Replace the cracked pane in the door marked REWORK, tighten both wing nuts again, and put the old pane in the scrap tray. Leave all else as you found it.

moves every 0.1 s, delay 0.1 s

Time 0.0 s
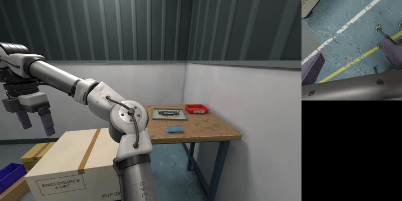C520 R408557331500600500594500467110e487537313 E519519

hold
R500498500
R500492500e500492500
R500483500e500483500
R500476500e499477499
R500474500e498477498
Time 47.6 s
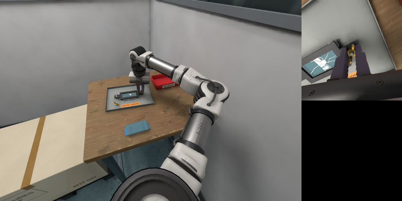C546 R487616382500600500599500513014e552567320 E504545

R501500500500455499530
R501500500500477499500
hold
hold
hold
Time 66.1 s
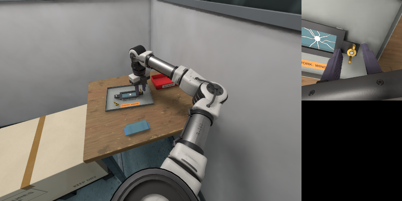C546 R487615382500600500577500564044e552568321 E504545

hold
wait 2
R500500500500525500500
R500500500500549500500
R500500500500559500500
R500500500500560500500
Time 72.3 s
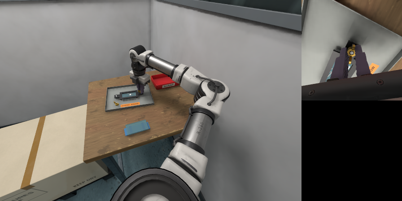C546 R487615382500600500588500453014e552566320 E504545

R500497500500486499500
R500497500
R500498500500500500500
hold
hold
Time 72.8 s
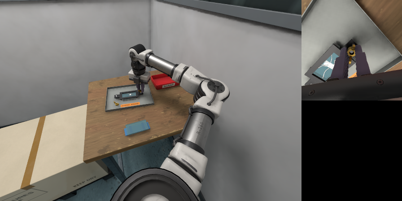C546 R487614382500600500593500464014e552565320 E504545

R500494500
R500489499500501500500
R500489497500505500500
R501494494500512500500
R503497488500525500500
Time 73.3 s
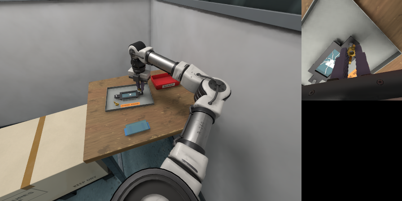C546 R487610381500600500590500457014e552563320 E504545

R504499482500538500500
R505500477500546500500e515498489
R505501477500548501500e515497488
R504504481500541501500e513497489
R503509485499532500500
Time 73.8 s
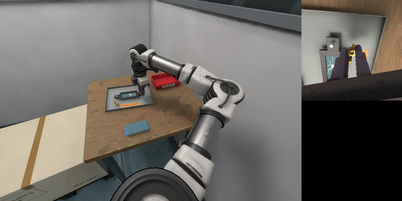C546 R489611370500600501536501407014e559561314 E504545

R502518491499518500500
R500524497500507500500
R500521499
R500515500
R500507500
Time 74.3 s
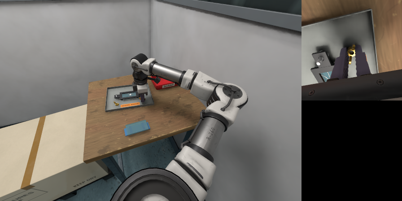C546 R490620368500600500520500402014e561565313 E504545

hold
hold
R500501500500500500516
hold
hold
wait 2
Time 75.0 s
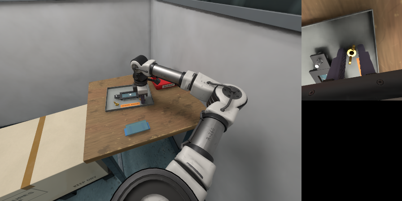C546 R489621368500600500520500402030e561565313 E504545

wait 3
R500498500
R500494500
R500488500
R500482501
R497478502
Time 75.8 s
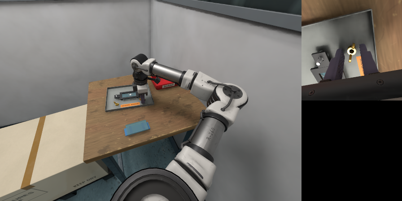C546 R490617368500600500520500402030e561563313 E504545

R492479504500501500540
R480486509500500500540
R469495515500500500540
R462500519500500500540
R462500519500500500540
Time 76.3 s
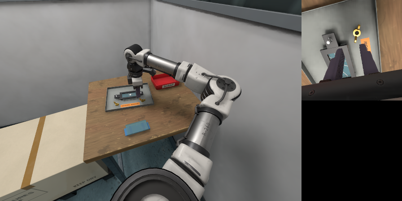C546 R480610373500600500520500402040e550559320 E504545

R470499514500500500529
R481500509
R491500505
R497500502
hold
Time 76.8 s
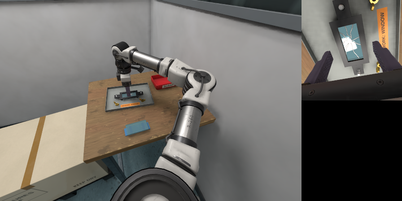C546 R469610378500600500520499402076e541559325 E504545

hold
hold
hold
R500508499
R500516499
R500519500
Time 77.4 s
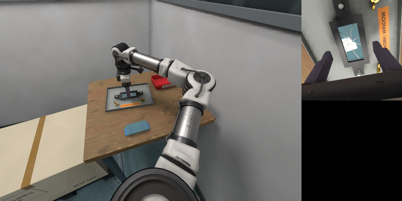C546 R469613378500600500520500402076e541561326 E504545

R500517500
R500511500
hold
hold
R500500500500500500460
R500500500500500500460
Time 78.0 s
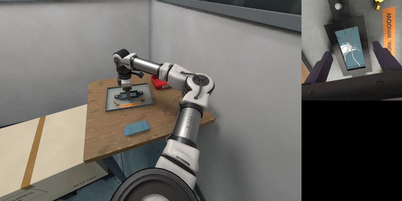C546 R469618378500600500520500402076e542563326 E504545

R500500500500500500460
R500500500500500500460
R500500500500500500490
R500500500500500500490
R500500500500500500490
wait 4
R500497500
R500493500
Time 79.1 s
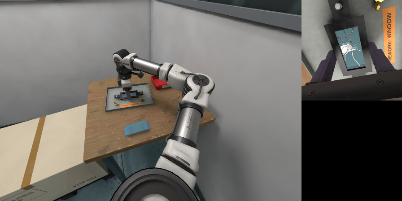C546 R469618378500600500520500402061e542563326 E504545

R500486500
R501481500
R505480499
R513482498
R528489497
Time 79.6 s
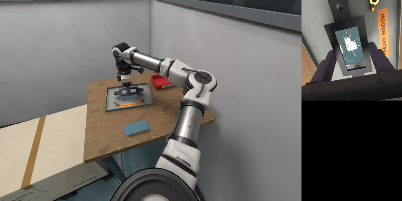C546 R471609378500600500520500402061e543559324 E504545

R543496496
R552500495
R554500495
R555499495
R555500495
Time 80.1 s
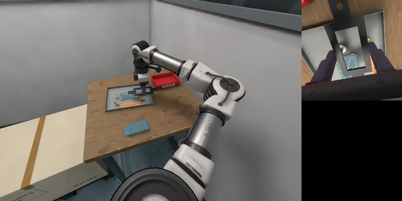C546 R497608375500600500520500402061e561559312 E504545

R555500495
R554500494e527507473
R554500494
R553501495
R546506496
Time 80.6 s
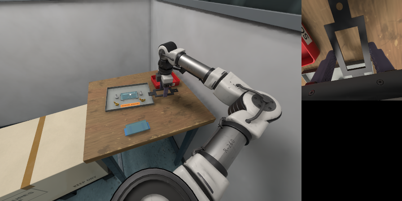C546 R525608372500600500520500402061e575562298 E504545

R536514496
R521524498
R508530500
R500525500
R499516500
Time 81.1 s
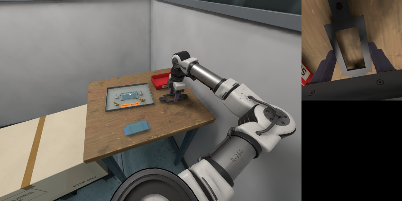C546 R535620371500600500520500402061e579568293 E504545

R500507500
hold
hold
R500501500500500500515
hold
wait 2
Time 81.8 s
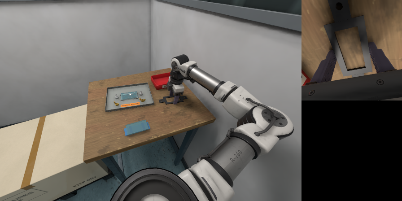C546 R535621371500600500520500402068e579568293 E504545

hold
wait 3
R500497499
R500492499
R498480500
R494473501500500500492
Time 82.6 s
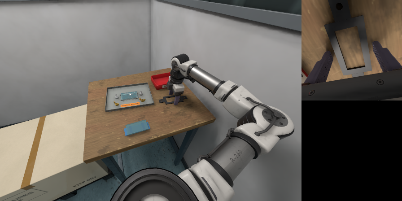C546 R535619371500600500520500402076e579566293 E504545

R481477502
R468488503
R456496505
R450499505
R448500505
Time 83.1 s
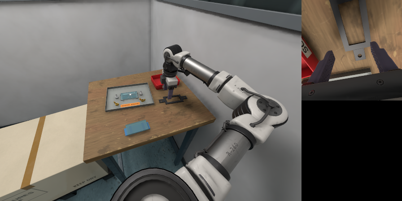C546 R520611373500600500520500402068e571562302 E504545

R449500505
R449500505
R449500505
R448500505
R448500505
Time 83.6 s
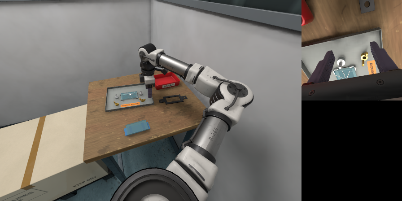C546 R493611376500600500520499402068e557560316 E504545

R450500505
R453500505
R464500503
R476500502
R489500501
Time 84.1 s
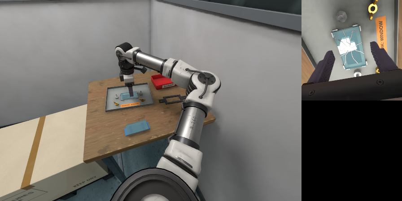C546 R470611378501600499520499402068e542560325 E504545

hold
hold
R500508500
R500517501
R500522501
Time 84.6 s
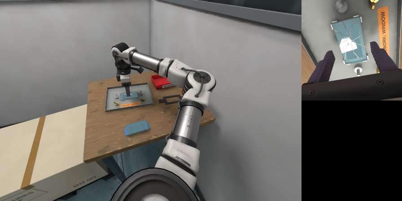C546 R468613378500600500520500402068e541561326 E504545

R501520500
R500512500
hold
hold
R500500500500500500480
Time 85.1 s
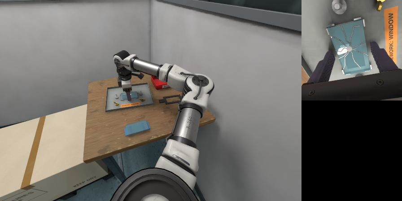C546 R469620378500600500520500402068e542564326 E504545

hold
hold
hold
hold
hold
R501500500500500500493
hold
R500500500500500500504
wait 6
R500496500
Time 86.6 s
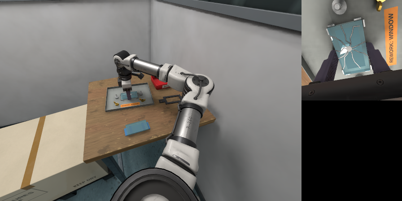C546 R469620378500600500520500402053e542564326 E504545

R500489500
R501476500
R504466502
R514469509500499500500
R526481515
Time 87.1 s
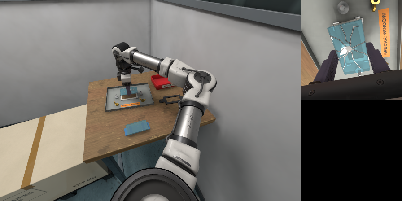C546 R471608380500600500520500402053e542558325 E504545

R538492522500498500500
R544497526
R546500528500498500500
R546500528500497500500
R546500527501497500500
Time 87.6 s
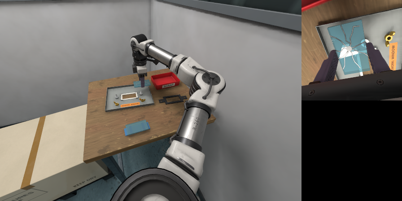C546 R493606393499600499524499403053e547559322 E504545

R546500527501498499500
R546500528500498499500
R545500528500497500500
R544500527501497500500
R542500525
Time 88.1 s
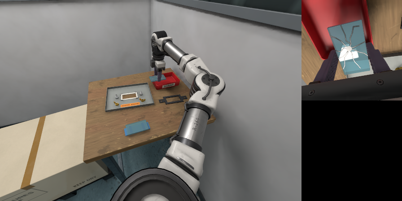C546 R517606407499600500529500404053e546560323 E504545

R532500520500499499500
R521500513500499499500
R510500506
hold
hold
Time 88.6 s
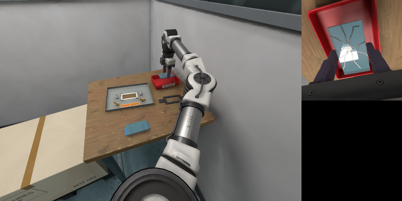C546 R528606413500600500530500405053e542561325 E504545

hold
R499508501500499500500
R499518502
R499528502
R500531501
R500525500
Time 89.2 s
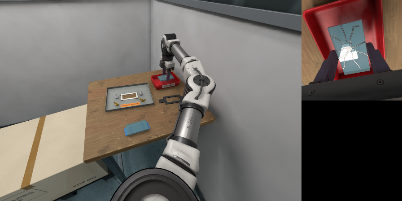C546 R527614413500600500531499405053e543566325 E504545

R500515500
R500506500
R500502500
hold
hold
R500500500500500500513
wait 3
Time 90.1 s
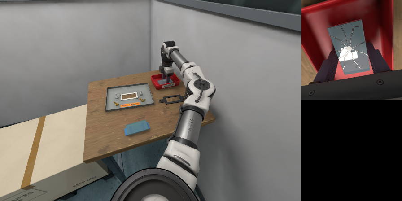C546 R527620413500600500531500405053e544568325 E504545

hold
hold
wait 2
R500495500
R500489500
R500479500
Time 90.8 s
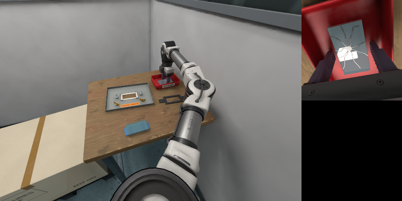C546 R527619413500600500531500405066e544567325 E504545

R499473499500500500506
R497475494
R494483486
R488492472
R482497458
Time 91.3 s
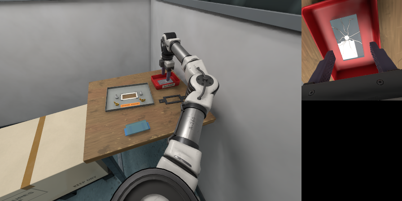C546 R525608409500600500531500405072e549561321 E504545

R478500450e539501472
R477500447
R476501447
R476501447
R476500447
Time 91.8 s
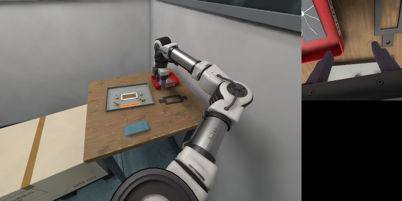C546 R514608383501600501531500405072e565561308 E504545

R476500447499499501500
R476501447
R476501447
R476500447
R476500447
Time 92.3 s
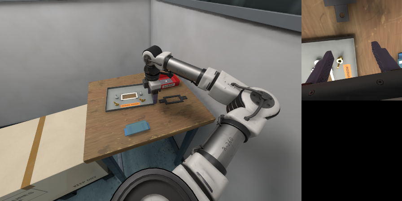C546 R501608356500600501532500405072e572559300 E504545

R476501447
R476500447
R476500448
R478501453
R484504466
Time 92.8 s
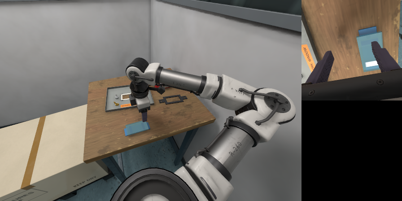C546 R489608328500600500532500405072e573555297 E504545

R491507481
R496505492
hold
hold
hold
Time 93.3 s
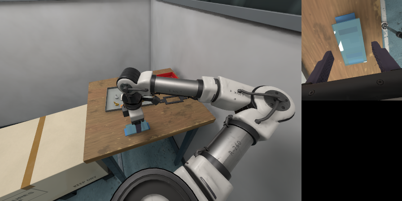C546 R486610321500600500532500405072e573555298 E504545

R499508501500500500497
R499516501500500500497
R499519500
R499517500
R500511500
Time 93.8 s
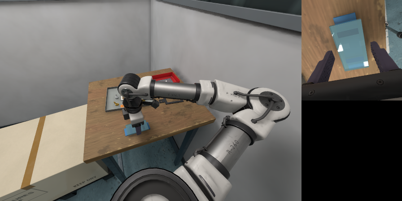C546 R485617321500600500532500405069e573558299 E504545

R500504500
hold
R500499500500501500479
hold
R500500500
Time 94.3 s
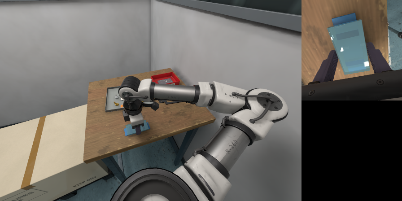C546 R485618321500600500531500405053e573558299 E504545

hold
hold
R500500500500500500493
hold
R500500500500500500504
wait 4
R500497500
R500493501
R499486503
R497481508
R493486522500501500500
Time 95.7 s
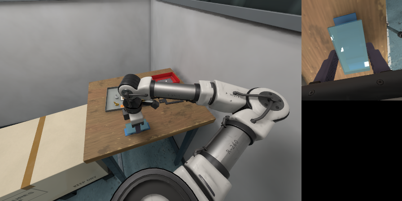C546 R485614322500600500531500405053e572556299 E504545

R489494536500502500500
R487500546500503500500
R485500549501503500500
R485500551501503500500
R485500551501503500500
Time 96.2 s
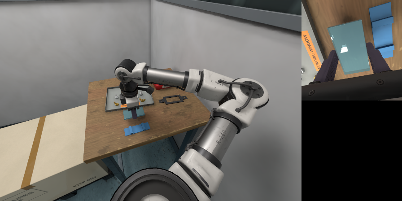C546 R479611343500600499527499404053e561556311 E504545

R485501552501503500500
R484500551501503500500
R485500550501503500500
R486500547501503500500
R489500537
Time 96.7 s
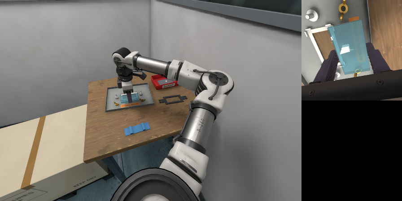C546 R471612369500600499521499402053e545557322 E504545

R493500524501501500500
R497500512
hold
hold
hold
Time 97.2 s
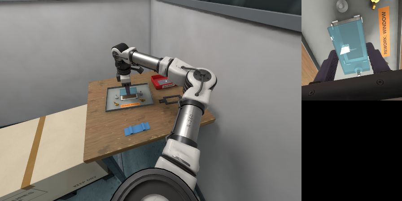C546 R469612378500600500520500402053e541558325 E504545

R500504500
R500509500
R500513500
R500515499
R500513499
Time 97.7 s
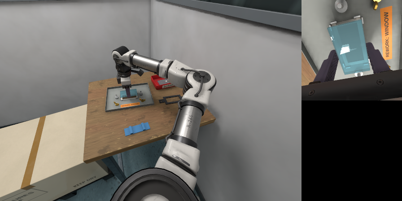C546 R468617378500600500520500402053e541560325 E504545

R500510500
R500507500
R500506500
hold
hold
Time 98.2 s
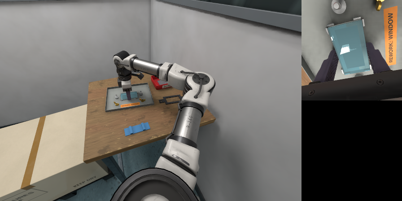C546 R468620378500600500520500402053e542562326 E504545

R500502500500501500515
hold
hold
hold
hold
hold
